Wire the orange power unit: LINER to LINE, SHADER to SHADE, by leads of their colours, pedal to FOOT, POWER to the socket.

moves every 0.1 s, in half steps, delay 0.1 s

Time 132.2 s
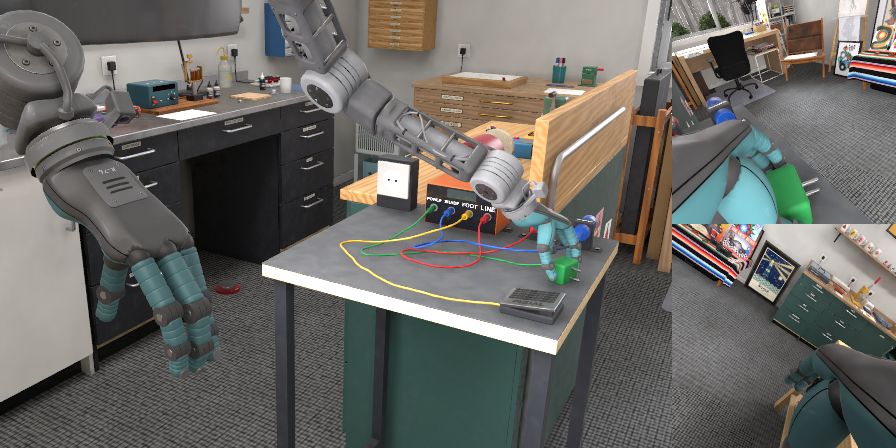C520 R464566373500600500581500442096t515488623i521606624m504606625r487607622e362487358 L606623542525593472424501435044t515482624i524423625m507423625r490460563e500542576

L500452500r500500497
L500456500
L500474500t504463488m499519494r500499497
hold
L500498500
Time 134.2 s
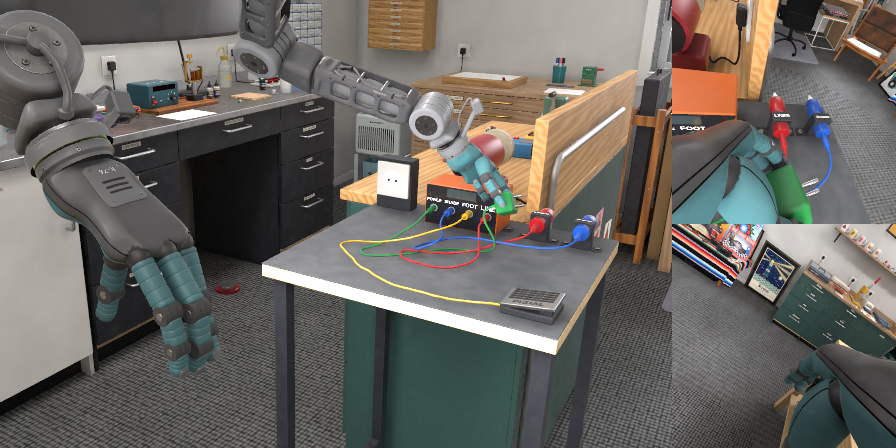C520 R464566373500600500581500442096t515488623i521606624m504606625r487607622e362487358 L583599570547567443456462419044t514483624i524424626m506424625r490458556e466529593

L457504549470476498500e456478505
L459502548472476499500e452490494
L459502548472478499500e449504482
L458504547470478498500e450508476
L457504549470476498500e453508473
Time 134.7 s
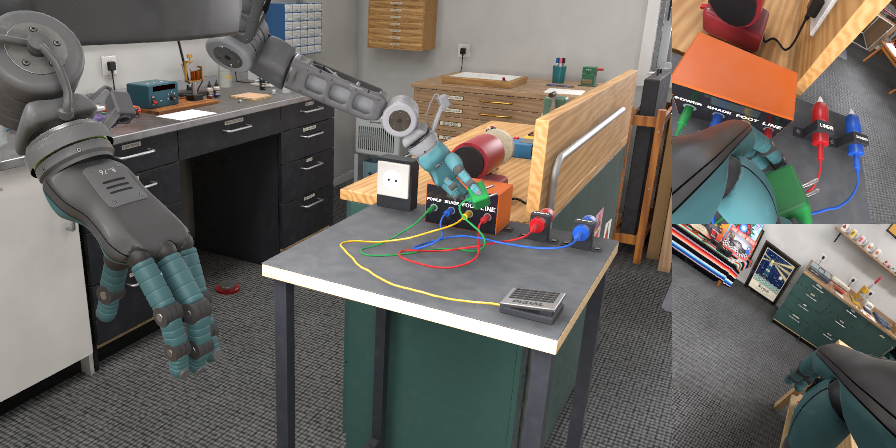C520 R464566373500600500581500442096t515488623i521606624m504606625r487607622e362487358 L572599582562550439472441424044t514483624i523424626m506424625r490458556e453526592

L459502548470476498500e456512470
L460502546470478498500e460520463
L458502545470478498500e462522462
L458504545470478498500e469512471
L458502545470476498500
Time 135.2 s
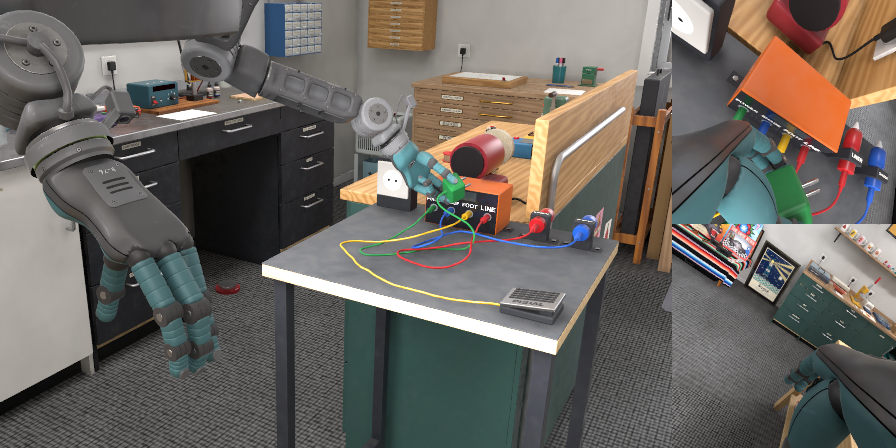C520 R464566373500600500581500442096t515488623i521606624m504606625r487607622e362487358 L561599595575532443485423438044t514483624i523424626m506424625r490458556e442530583

L459502548470476498500
L458502547472478499500
L458502545472478499500
L458502545470476500500
L460502546470476498500
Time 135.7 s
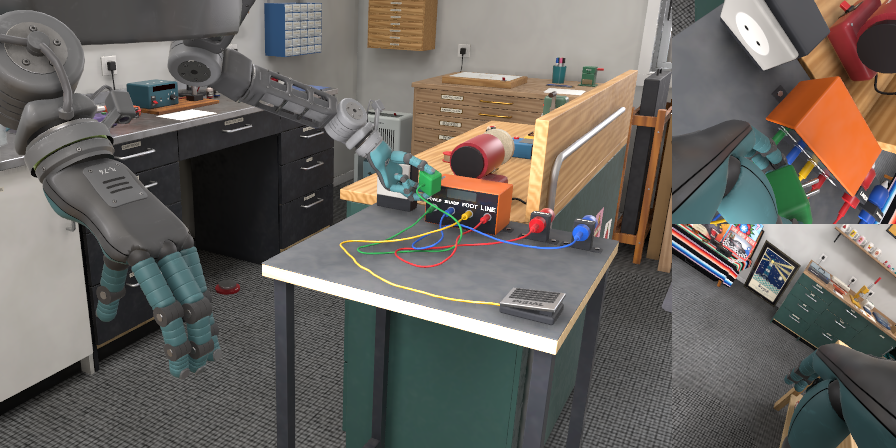C520 R464566373500600500581500442096t515488623i521606624m504606625r487607622e362487358 L550599608587516454495409458044t515483624i523424626m506424625r490458556e436531578

L460506546472478499500
L461512544477482498500
L462520542478484499500
L464522541481484498500
L465524539483486499500
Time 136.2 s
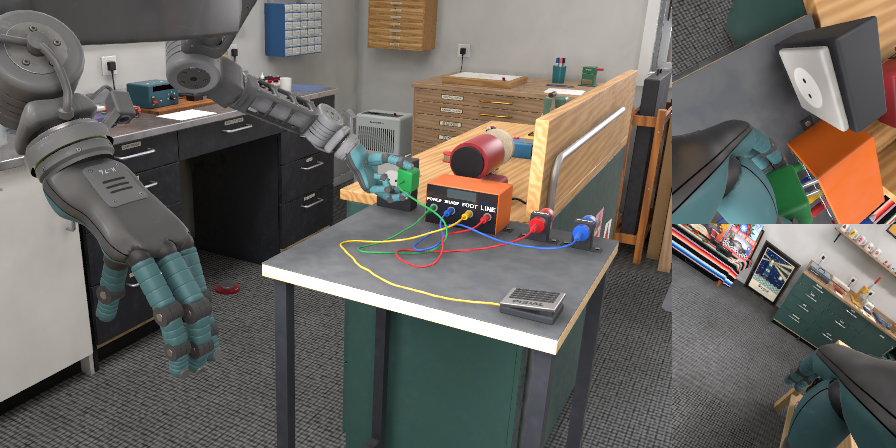C520 R464566373500600500581500442096t515488623i521606624m504606625r487607622e362487358 L540602620594506468499402480044t515482624i523424626m506424625r490458556e434534574

L465524539483486499500
L467524540483486499500
L468524538483486499500
L471522535485488500500
L474518530488490501500
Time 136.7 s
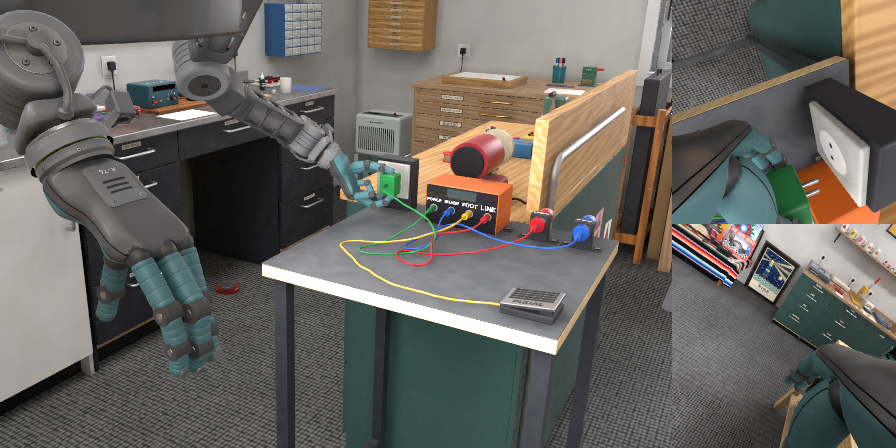C520 R464566373500600500581500442096t515488623i521606624m504606625r487607622e362487358 L531608630598500480499400496044t515482624i523424626m506424625r490458556e438537573

L486510518494494499500
hold
hold
hold
L501498507501498503500
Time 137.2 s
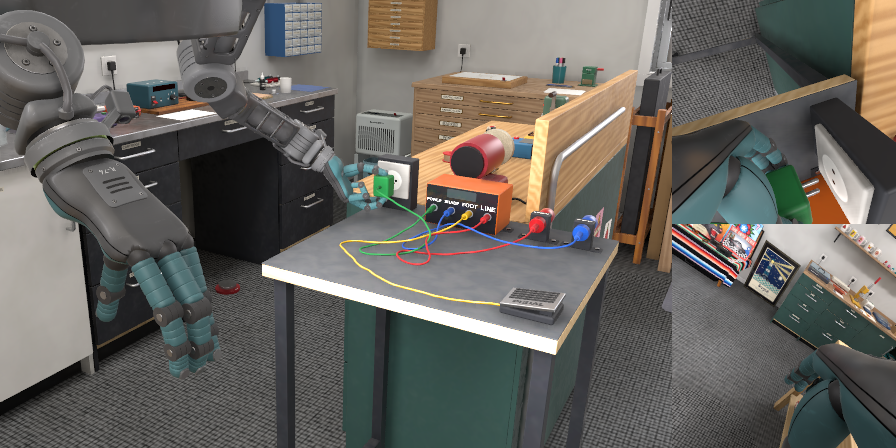C520 R464566373500600500581500442096t515488623i521606624m504606625r487607622e362487358 L528610633599499483499400500044t515482624i523424626m506424625r490458556e440538574

L502496514502496505500
L506496516
L508498517
L511500516
L510500517
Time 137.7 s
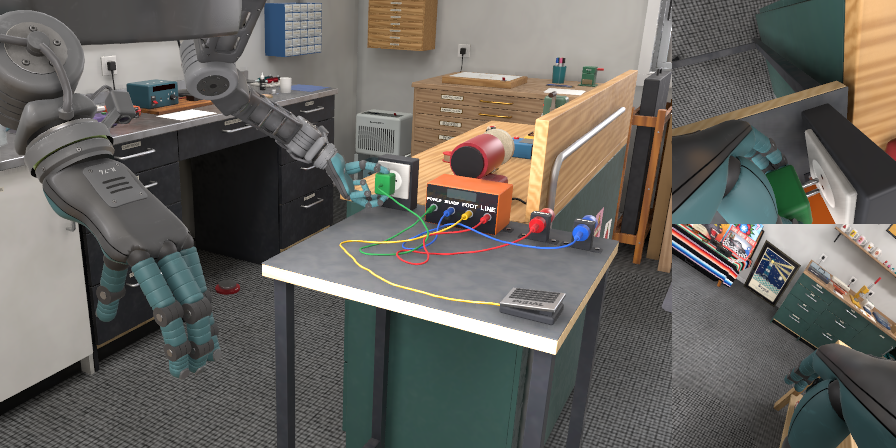C520 R464566373500600500581500442096t515488623i521606624m504606625r487607622e362487358 L529610637599501485501400499044t515482624i523424626m506424625r490458556e441537576

L506500511
hold
hold
L506496507t507450478i498528492m499526490r500499499
L507494514497498501500t508445473i497531490m499529488
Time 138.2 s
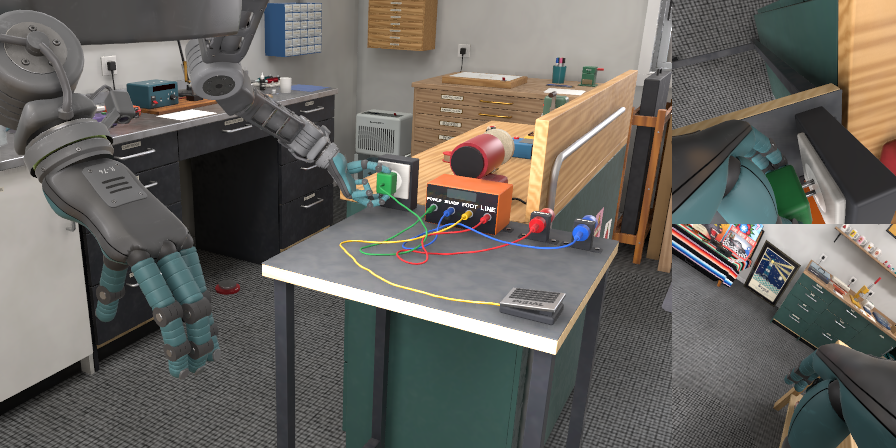C520 R464566373500600500581500442096t515488623i521606624m504606625r487607622e362487358 L530610639599501485501400499044t514482624i523424626m506424625r490458556e444537577

L511492520
L512490523497500501500t509445472
L515488526497500501500
L515484526497500503500i499532490
L518480530
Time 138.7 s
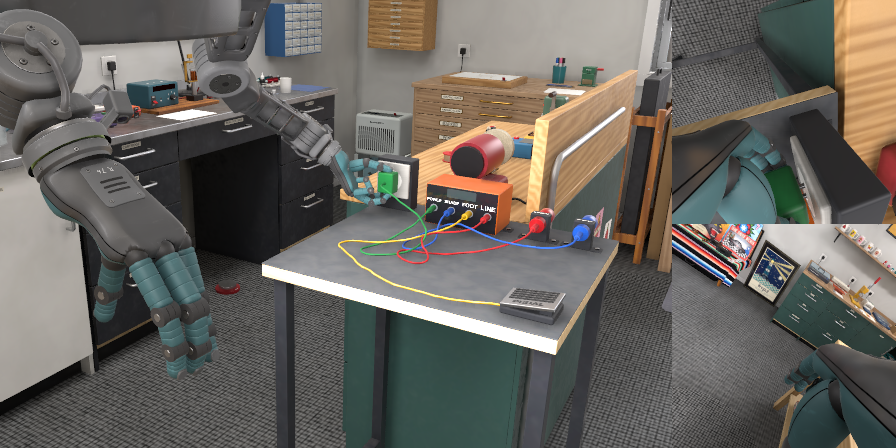C520 R463566372500600499581500442096t515488623i521606624m504606625r487607622e362487358 L531610641599502485503400502043t512481624i522423626m504423625r490457556e447536580

L520476535499498502500
L521476537
L522476540t512448473
L524480541
L520484535
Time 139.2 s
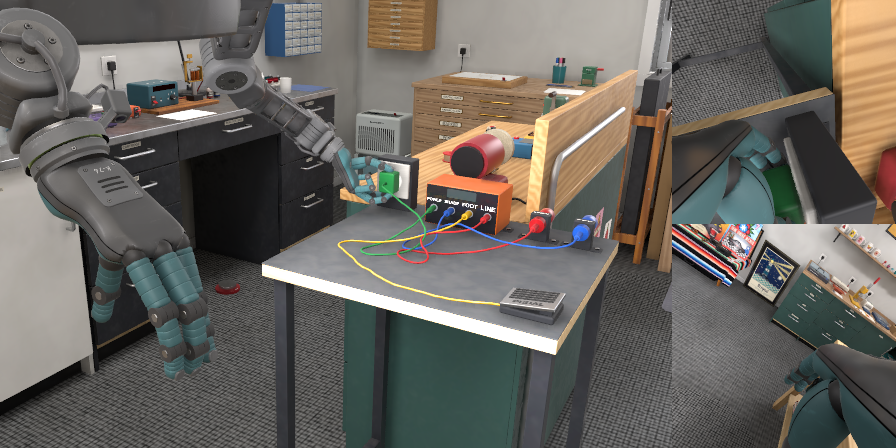C520 R463566372500600499581500442096t515488623i521606624m504606625r487607622e362487358 L533609643599505484506400506042t507478623i523421626m504420626r490457556e450535583

L520484535
L520486533
L519488532
L518488530
hold
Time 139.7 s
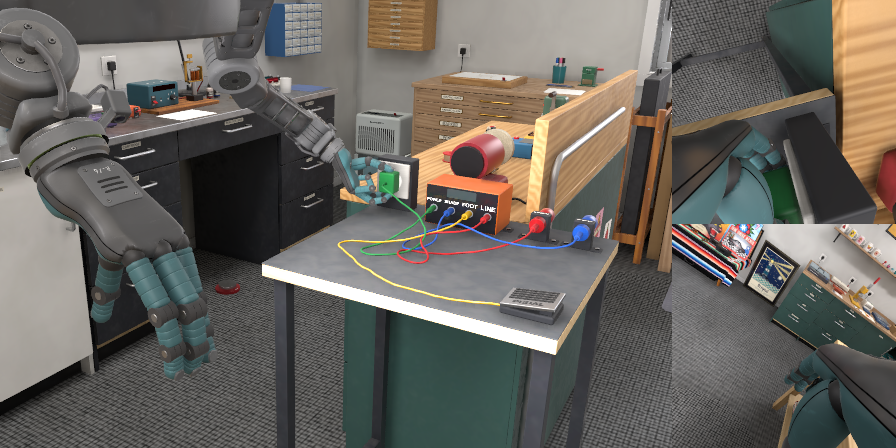C520 R463566372500600499581500442096t515488623i521606624m504606625r487607622e362487358 L533610643599504483506400507042t505480623i522423625m503422626r490457556e451535584

hold
L511494516511496494500
L503498503514496493500
L500502496512496492500
L500502491509498495500
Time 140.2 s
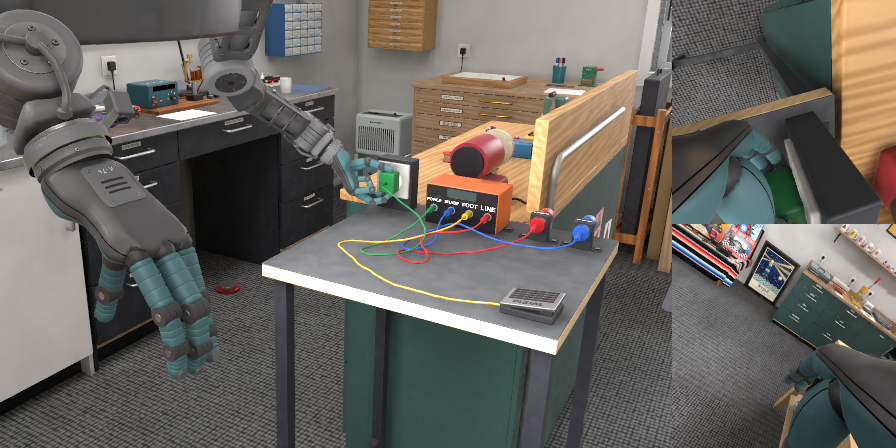C520 R464566373500600499581500442096t515488623i521606624m504606625r487607622e362487358 L532610642599503485503400503043t509481623i523424626m504423625r490457556e449536582

L501502492
hold
L502502496503500499500
hold
hold
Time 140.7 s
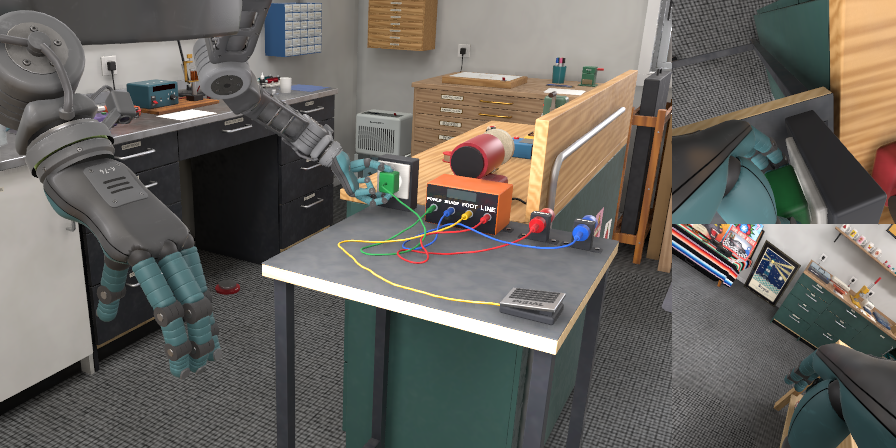C520 R464566373500600500581500442096t515488623i521606624m504606625r487607622e362487358 L532610642599502486502400500043t513481624i525424626m505423625r490457556e447537579

Lt504456483i497524493m500523492
Lt501484497i499508499m500508498
Lt500501500i500499500m500499500
Lt500503500i500497500m500497500
Lt500504499i500495500m500495500
Lt501515499i500486499m500485499r500502504
Lt502512500i500490500m500490500r500501505
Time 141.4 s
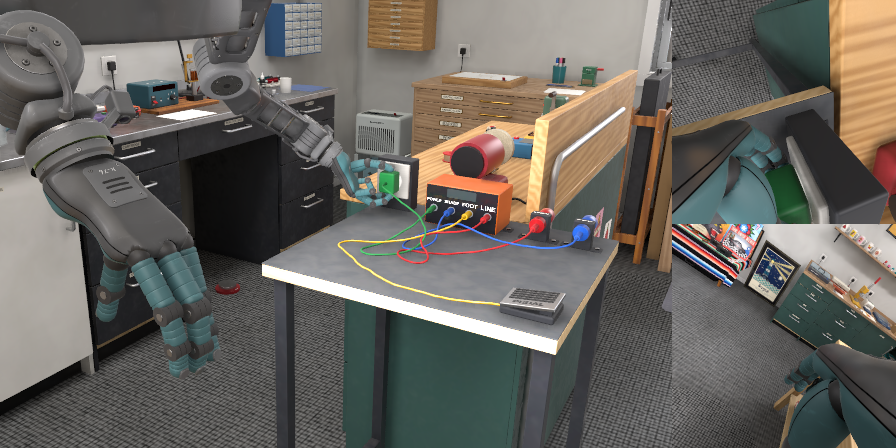C520 R464566373500600500581500442096t515488623i521606624m504606625r487607622e362487358 L532610641599501485501400500049t513485624i524421626m506421625r490457556e447537579

Lt502506501i499497500m500497500r500501505
Lt501499501m501503500r500501506
hold
Lt500498500r500501504
hold
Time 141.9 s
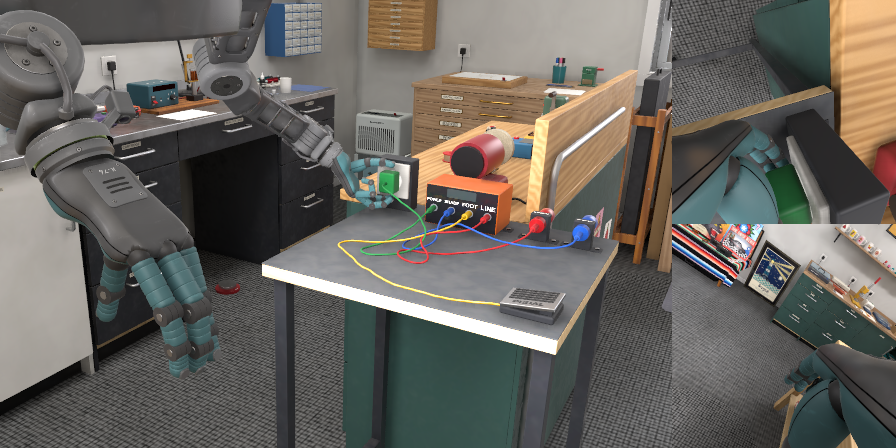C520 R464566373500600500581500442096t515488623i521606624m504606625r487607622e362487358 L532610641599502485502400500068t515495624i524412626m506412625r490459564e447537579

hold
L479500502
L459498504
L444490504
L447476496e456480491
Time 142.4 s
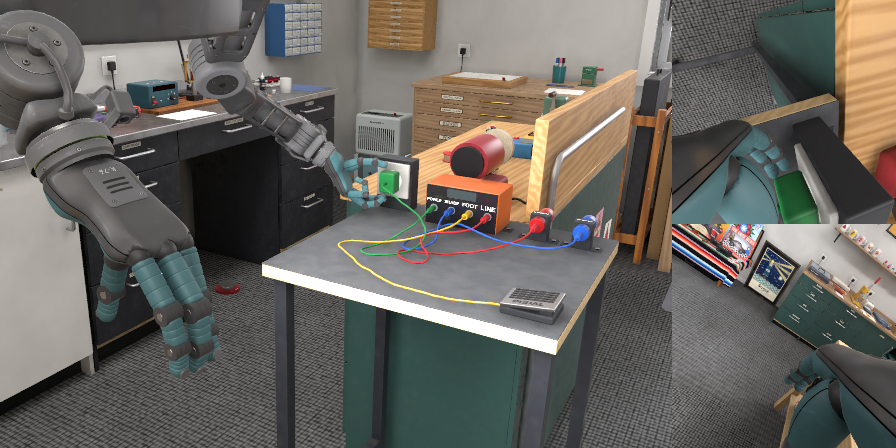C520 R464566373500600500581500442096t515488623i521606624m504606625r487607622e362487358 L527610642599502486502400500066t515494624i524412626m507413625r490460566e445537578

L459452480e433468484
L476430461504502502500
L495428441510508507500
L511440431517512512500
L521456426521514516500e446434503
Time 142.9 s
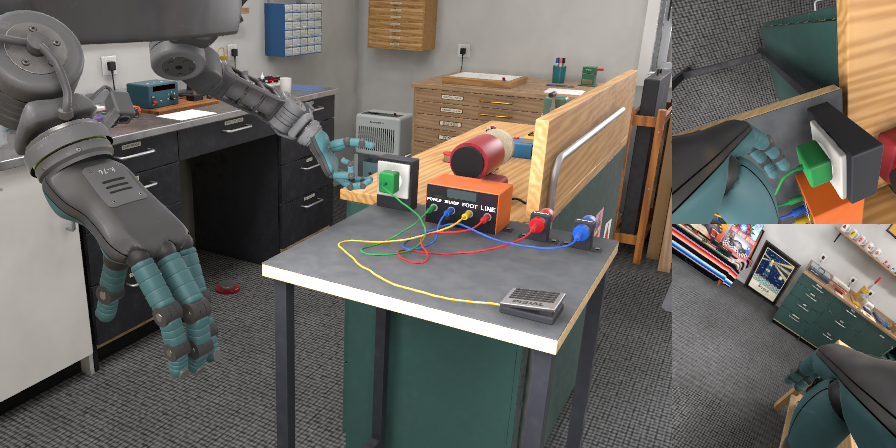C520 R464566373500600500581500442096t515488623i521606624m504606625r487607622e362487358 L520596632598506483506400494066t515494624i524412626m507413625r490460566e427528573

L524466425523514517500e460436511
L526470426522516519500e472462499
L528472427522516519500e481490483
L528472431523516517500e487502481
L526474437523514517500e489502484
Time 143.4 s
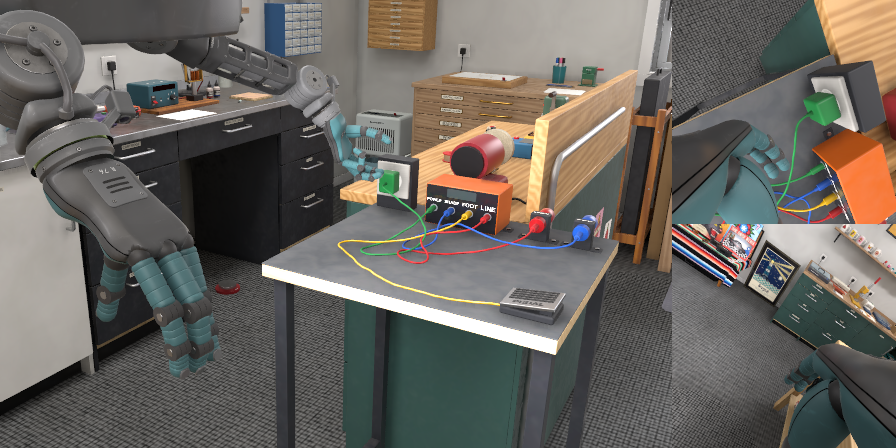C520 R464566373500600500581500442096t515488623i521606624m504606625r487607622e362487358 L526588614593525474519405475066t515494624i524412626m507413625r490460566e417516572

L520480450519510513500e495502491
L513486466512508507500e498502495
L505494483507504505500
hold
hold
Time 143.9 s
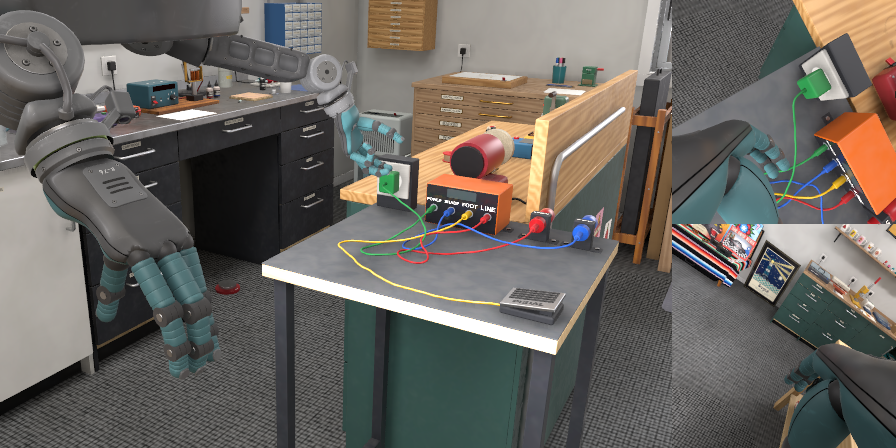C520 R464566373500600500581500442096t515488623i521606624m504606625r487607622e362487358 L530584603588539471525412459066t515494624i524412626m507413625r490460566e416517570

hold
hold
hold
hold
hold
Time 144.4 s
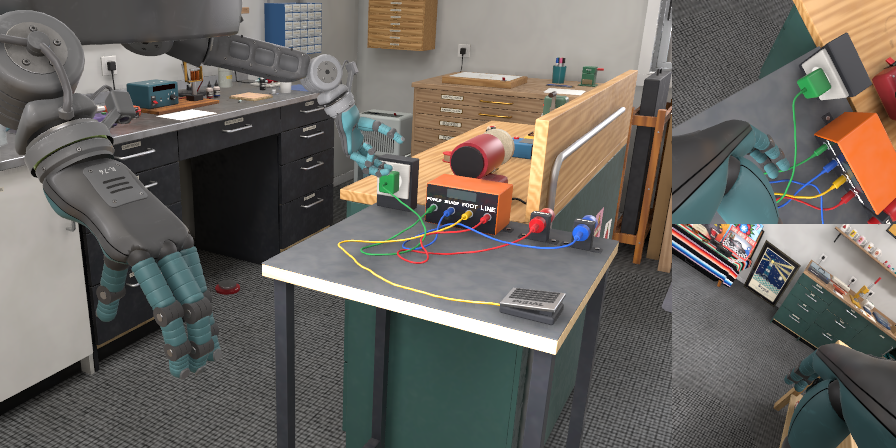C520 R464566373500600500581500442096t515488623i521606624m504606625r487607622e362487358 L530584603588539471525412459066t515494624i524412626m507413625r490460566e416517570

hold
hold
hold
hold
hold
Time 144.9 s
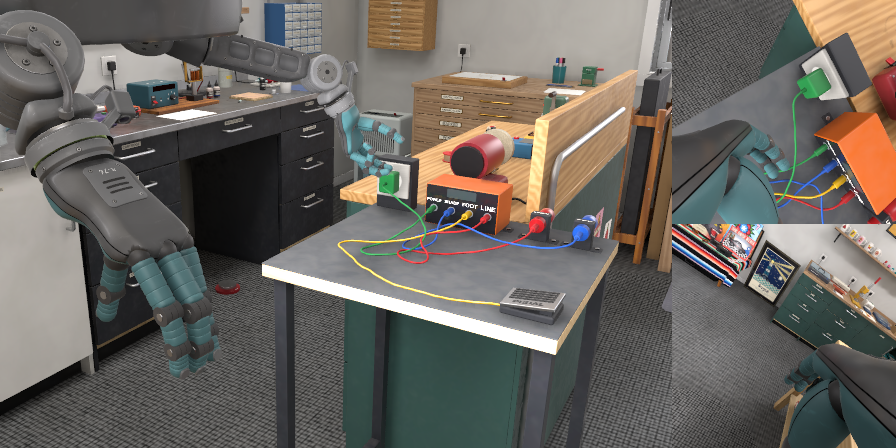C520 R464566373500600500581500442096t515488623i521606624m504606625r487607622e362487358 L530584603588539471525412459066t515494624i524412626m507413625r490460566e416517570

done
